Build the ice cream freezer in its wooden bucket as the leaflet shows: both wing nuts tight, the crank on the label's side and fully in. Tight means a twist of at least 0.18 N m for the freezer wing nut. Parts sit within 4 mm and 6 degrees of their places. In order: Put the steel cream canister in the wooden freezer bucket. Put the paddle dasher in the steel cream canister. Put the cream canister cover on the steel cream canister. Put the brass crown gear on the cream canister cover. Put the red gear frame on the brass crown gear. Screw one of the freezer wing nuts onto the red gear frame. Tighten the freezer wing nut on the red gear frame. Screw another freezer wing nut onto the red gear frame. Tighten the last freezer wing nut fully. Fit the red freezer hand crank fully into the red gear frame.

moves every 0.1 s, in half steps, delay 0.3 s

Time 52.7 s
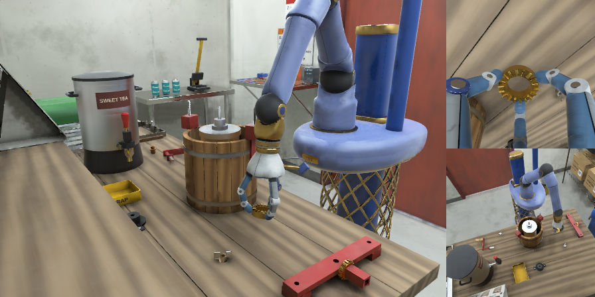C518 R523601443490599487436483425051t500463646i528516646m473515646e565473489

R465402525490508510500
R467402529494508508500
R469406535498508504500i474483487
R469406541502508502500
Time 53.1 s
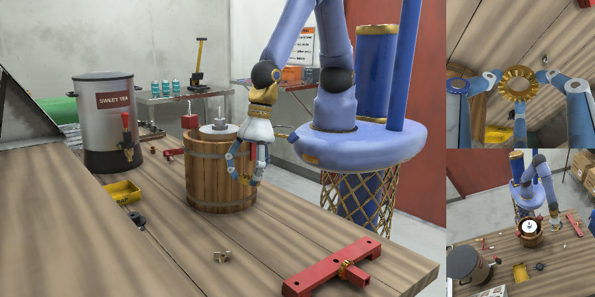C518 R515581447479595477433469433051t500463646i528516646m473515646e572463502

R469410551504506500500
R471414557508506496500
R474424567512506492500
R474432577514506490500
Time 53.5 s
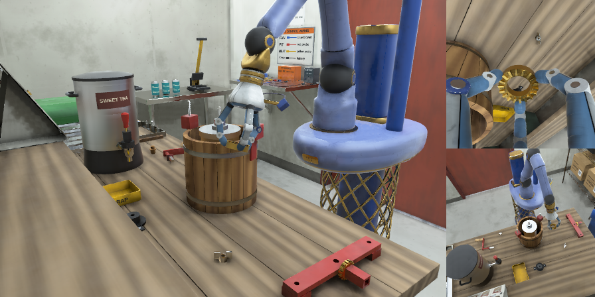C518 R508561455475594477430466437051t500463646i528515646m473515646e578457513

R476444585516506486500
R478456594516506482500
R480472600516504480500
R482486602517502478500
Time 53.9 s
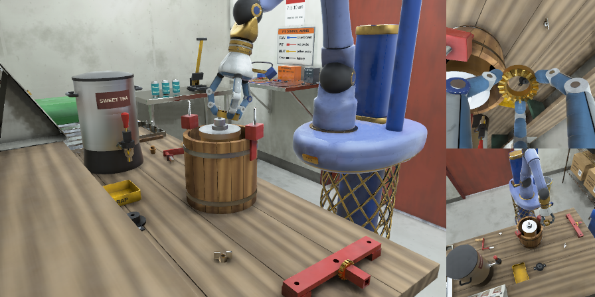C518 R503545473481597486425476438051t500463646i528515646m473515646e580455520

R484500592515502478500
R486512574512502480500
R491518546508500486500
R498520520504500494500
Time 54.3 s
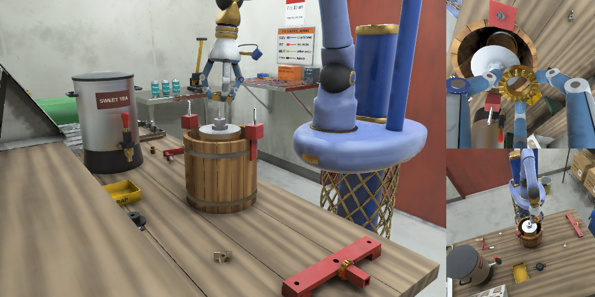C518 R500541491493600496422492438051t500463646i528515646m473515646e577455521

R500512504
hold
R500500500
hold
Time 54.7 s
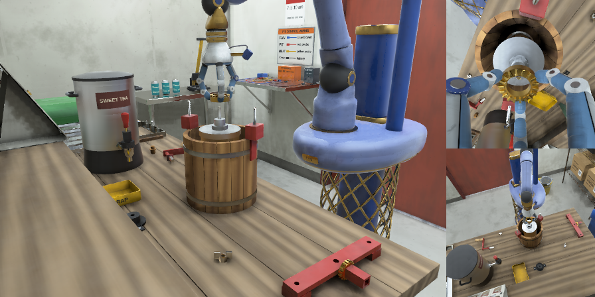C518 R499545499501600500422501438051t500463646i528515646m473515646e573457520

R500500500
R498506500
R498516502
R498530502
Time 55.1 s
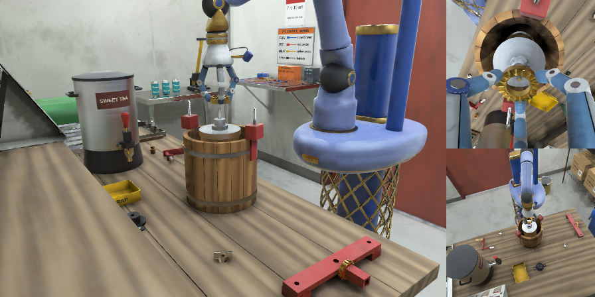C518 R499545499501600500421501438051t500463646i528515646m473515646e573457520

R498540502
R496544502
R498542502
R500530500
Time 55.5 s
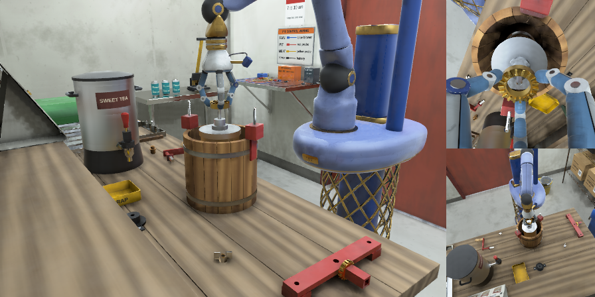C518 R498552499501600500421501438051t500463646i528515646m473515646e571458519

R502520500502500500500
R502516500
R500518500t500521493i474483487m525486488
R500518500e494506488
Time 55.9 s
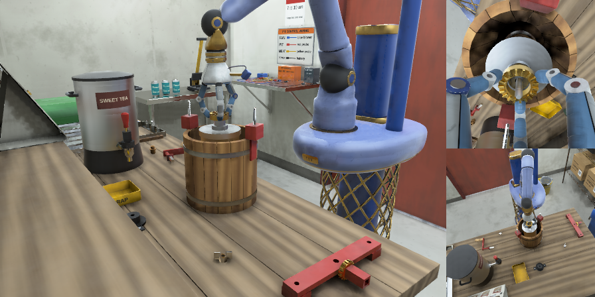C518 R498558500501600501421501438051t500463646i528515646m473515646e568459517

R500516500
hold
hold
hold
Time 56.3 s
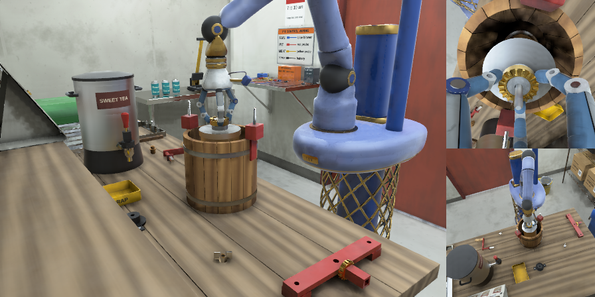C518 R498562499501600501422501438051t500463646i528515646m473514646e567460515

R500502500t500511497i486491495m513493495
Rt500501500i499500500m501500500
Rt500499500i501500500m499500500
Rt500499500i501501500m499501500
Rt500498500i501501500m499501500
Rt500498500i502501500m498501500
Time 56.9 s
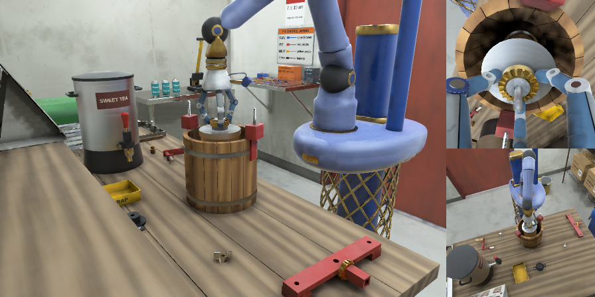C518 R498562499501600501421501438055t500461646i530516646m471515646e567460515

Rt500491500i510506500m490506500
Rt500487500i513508500m486509500
Rt500483500i516510500m483511500
Rt500483500i516510500m483510500
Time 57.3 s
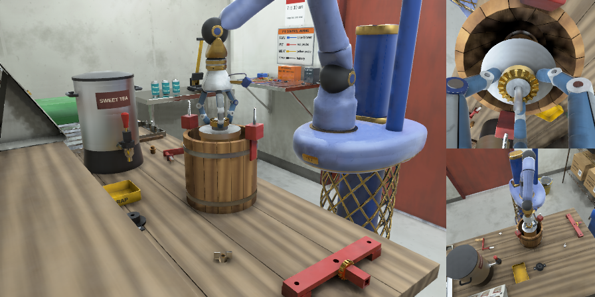C518 R498562499501600501421501438062t500457646i533518647m468517646e567460515

Rt500485500i515509500m484509500
hold
Rt500497500
Ri502502500
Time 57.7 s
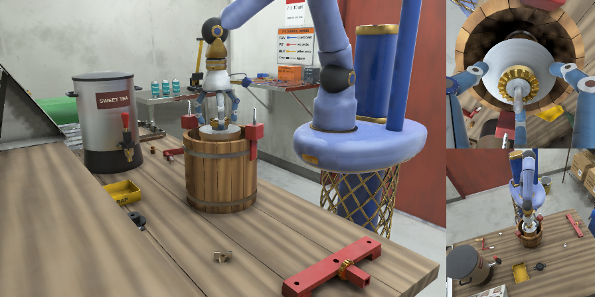C518 R498562500501600501421501438107t500436646i553530647m448530647e567460515

Rm499501500
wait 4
R500498500
hold
R500496500
R500492500
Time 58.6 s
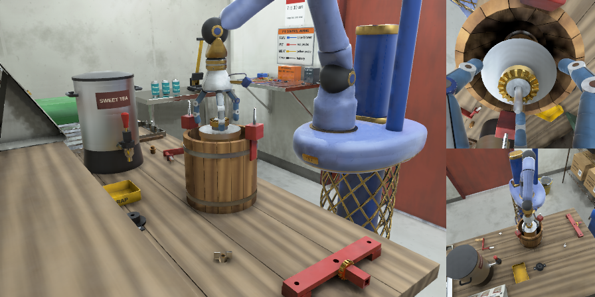C518 R498562499501600501421501438118t500433647i558534647m442533647e567460515

R500482500
R500464500
R500442500
R514434490496502504500
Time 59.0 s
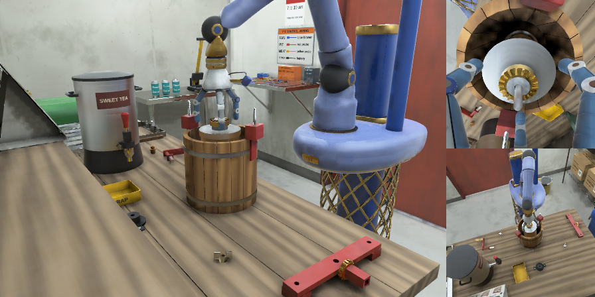C518 R498559500501600501422501438118t500433646i558534647m442533647e568460515

R539440471494506512500
R561456451490510520500
R576472436485512524500
R580486430479512522500
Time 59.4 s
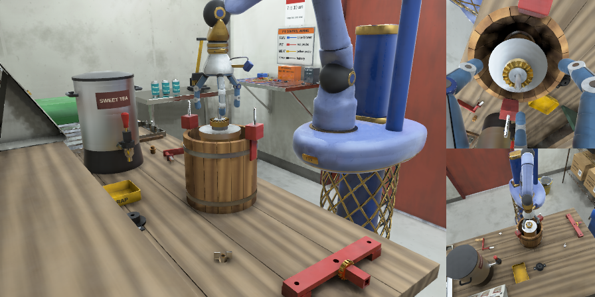C518 R501548497497600499420497440118t500433647i558534647m442533647e576456521

R580490426478512517500
R578494422476512513500
R574498420474512509500
R570502420474510505500
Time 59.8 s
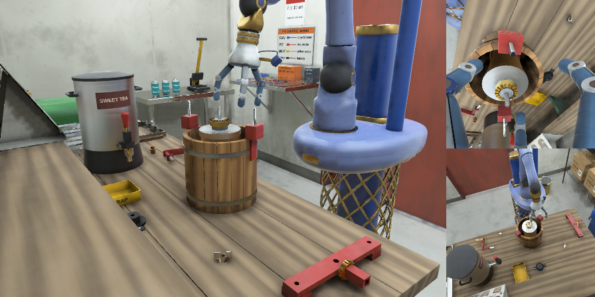C518 R516544482480597487418476449118t500433647i558534647m442533647e591452533

R568506418474510501500
R562514413476510495500
R556522411478508491500
R550532409482508490500
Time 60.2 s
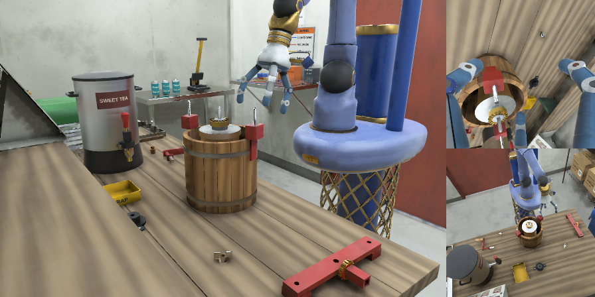C518 R533544462473592470415463463118t500433646i558534647m442533647e596452538

R544542409486508490500
R536552411488508488500
R528562415492510486500
R524570419498510486500
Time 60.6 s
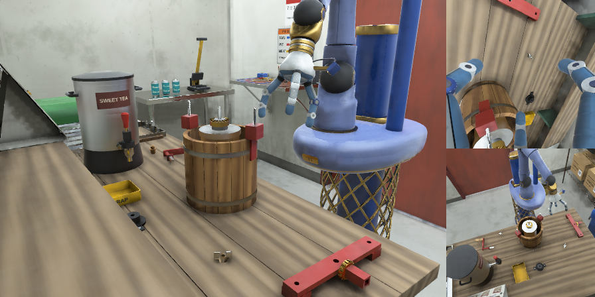C518 R542550446476590462411464471118t500433647i558534647m442533647e593452529

R522576422502510484500
R520582426506510484500
R520584430512510484500
R522588432516510484500
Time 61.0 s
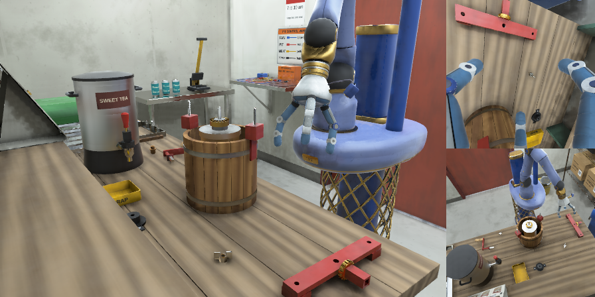C518 R548564428482591462406473478118t500433647i558534647m442533647e585456510

R526590437520512484500
R529590441522512485500
R531588443526512485500
R531584449526510487500
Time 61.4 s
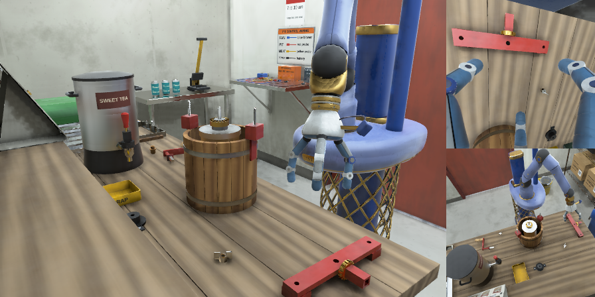C518 R553582415490596474402486484118t500433647i558534647m442533647e581468488

R529578459524510491500
R521562474518508492500
R510542488512504496500
R502524496506502498500
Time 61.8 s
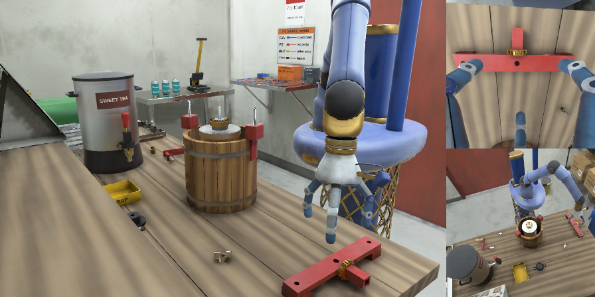C518 R560599405498600494401498490118t500433647i558534647m442533647e580486470

hold
hold
hold
R498506500t500506500i496498500m505497500
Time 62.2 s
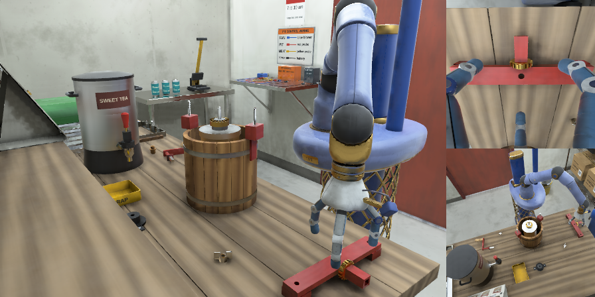C518 R561606403500600500400500493118t500433647i558534647m442533647e580493465

R498516498498498500500t500512500i491495500m510494500
R498534498t500511500i491494500m511494500
R500544500t500507500i491494500m511494500
R500544500t500504500i490494500m511494500
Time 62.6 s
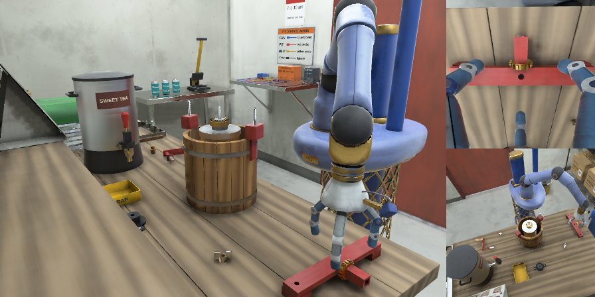C518 R561608403500600499400500492103t500442647i552531647m448530647e580494464

R500538500t500504500i490494500m511494500
R500528500t500505500i490494500m510494500
R500518500t500507500i490494500m510494500
R500510500t500510500i489494500m510494500
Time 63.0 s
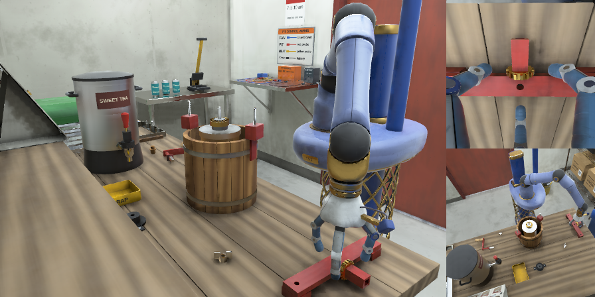C518 R561617403500600500400500492080t500448647i541523647m461523647e579499462

Rt500512500i489494500m510494500
Rt500512500i489494500m510494500
Rt500512500i494498499m499500500
Rt500499500i492498499m499501499
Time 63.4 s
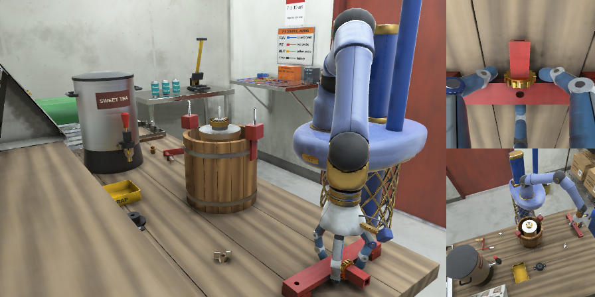C518 R561619403500600499400500492057t500460647i531516648m471517647e579501461

Rt500501499i495499498m505497498
Rt500509497i485493495m518489494
Rt500520494i475488489m528484488
Rt500526490i468486483m534481482
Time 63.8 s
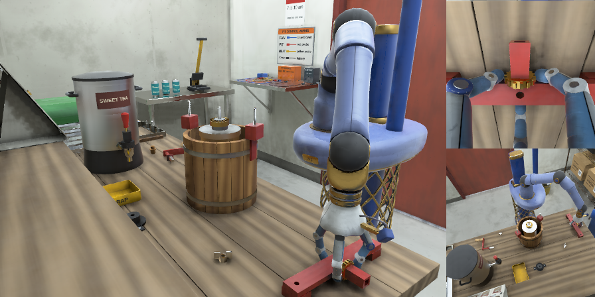C518 R561619403500600499400500492053t500463647i529514647m470518647e579501461

Rt500523491i470489484m534480481
R500496502t500520492i472491486m533481483
R500486500i472492486
R498472502498496500500
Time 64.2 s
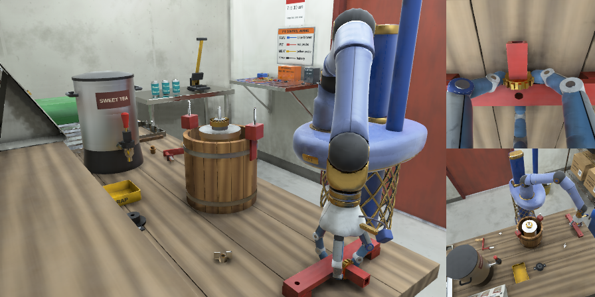C518 R561619403500600500400500492044t500469645i524509645m471516647e579501461

R486454514492486504500
R469442527486474506500t500518493i471493486m534480482
R457432537482468510500
R453432541482466512500i471494486
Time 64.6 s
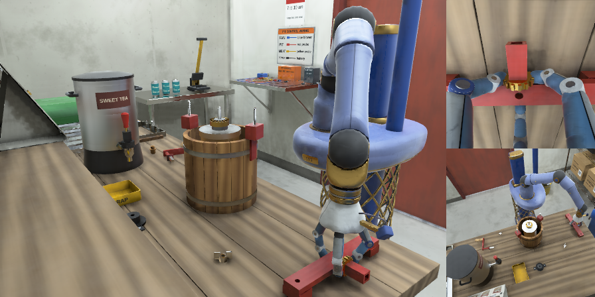C518 R559614405499600496401498486044t500470645i524509645m470517647e579497463

R453432541484466514500
R453434539486466514500
R451432537488466516500i472495487m536481481
R451430539492466518500
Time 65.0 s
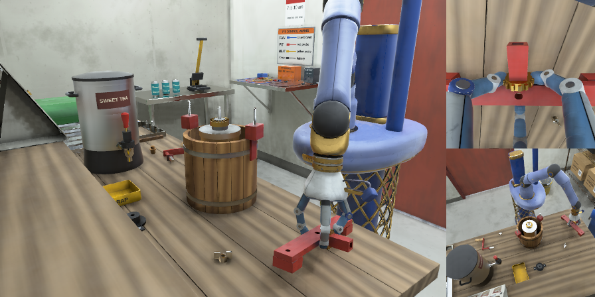C518 R550603411494598484407488466044t500470645i523510645m469516648e574482475

R451426537494466518500
R451422537496466518500
R451418537500466518500
R453416539502466518500
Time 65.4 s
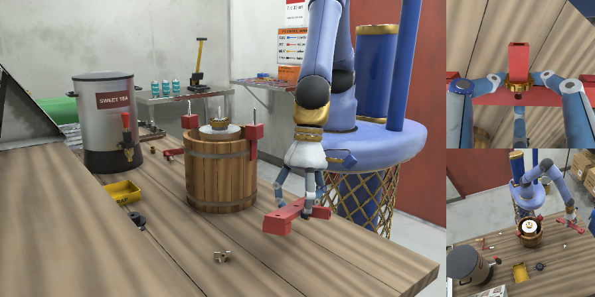C518 R539587419487595473422473443044t500470645i522511645m468516648e571471488

R455414539506464518500
R457410541508464516500t499517493i473496487m537482480
R459410545510464514500
R459412551512466514500t499516494i473496488m537483480
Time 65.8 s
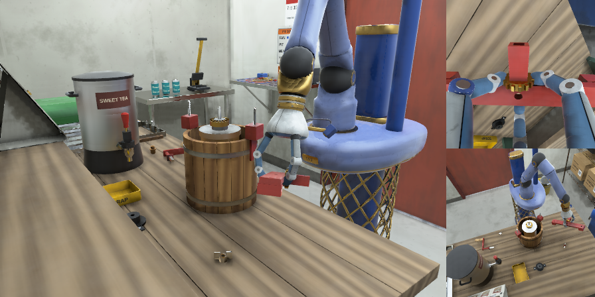C518 R530573426482594471441466427044t500470645i522511645m468516648e571463502

R461416559514466514500
R464420567514466514500
R466424575514464514500
R466432583516464512500
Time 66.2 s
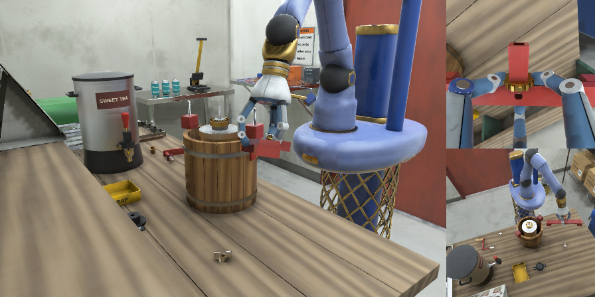C518 R521556437479594473465467412044t500470645i523511646m469516648e574458514

R468442589518466510500t499515494i473497488m537482480
R470450593520468506500
R472460595522468503500
R470466595524468499500t499515494i473498488
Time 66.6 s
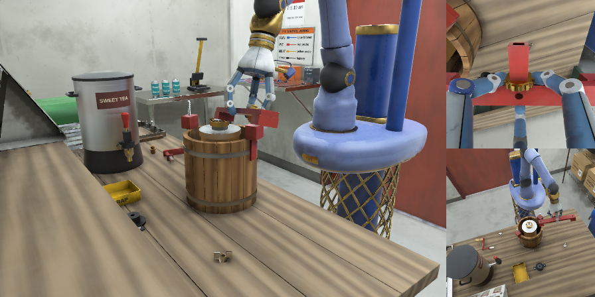C518 R514543454477595478491475404044t500470645i523511646m469517648e581454524

R470472597524468495500t499514494
R472478597522468491500t499514494
R472484597520470486500t499514495i473498488m537482479
R470488595518470484500t499514495i473499488
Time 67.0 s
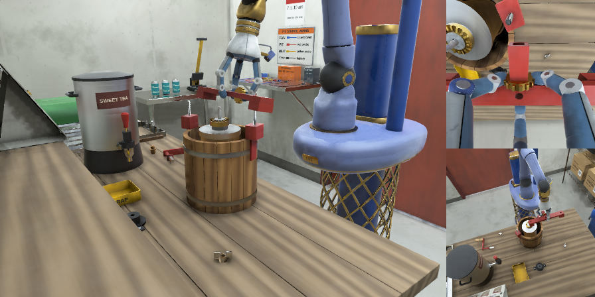C518 R508537474482598488515491402044t500471645i523511646m469517648e583453528

R472494591516472482500t499513495
R476500579512476484500t499513495
R485508552508484488500t499513495
R493514524504492494500t499513495
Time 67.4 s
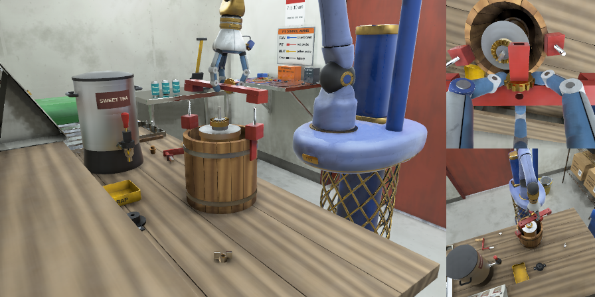C518 R503536494494600498535500406044t500471645i523511646m470518648e579454529

Rt499513495
R502498500t499513495
R500494500t499513495
Rt499513495
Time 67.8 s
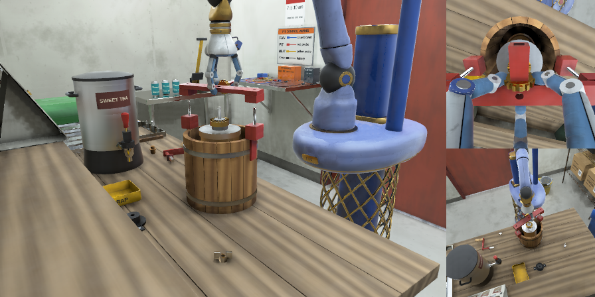C518 R501539501500600502543502410044t500471645i523511646m469518648e575455529

R500494500t499513495
R502500502498500502500t499513495
R502506504494500504500t499513495
R502510504492500504500t499513495
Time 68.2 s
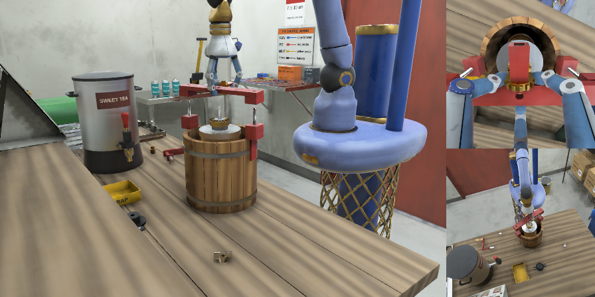C518 R501539501500600502542502409044t500471645i523511646m469518648e574455529

R500510504t499513495
R500510502t499513495
R502510502498500500500t499512495
R502514502t499512495
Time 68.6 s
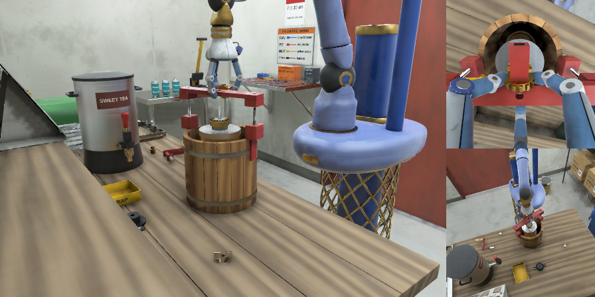C518 R501542502498600498543499410044t500471645i523511646m469518648e575455530

R502520502t499512495
R500526500t499512495
R500528500t499512495m537481478
R502526502t499512495
